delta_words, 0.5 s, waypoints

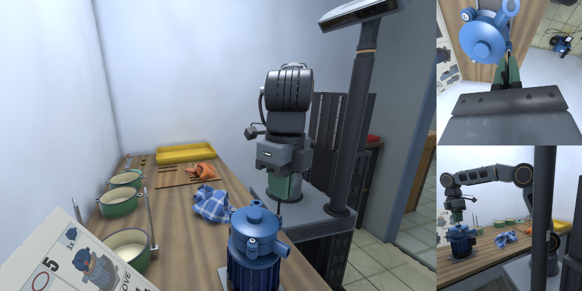R 119 202 344, 0 100 0, 78 0 63, 5. Base. Camera 445, -1 30 95, 100 2 0

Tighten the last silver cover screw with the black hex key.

R near 1 ccw 61 close 3 B500500500
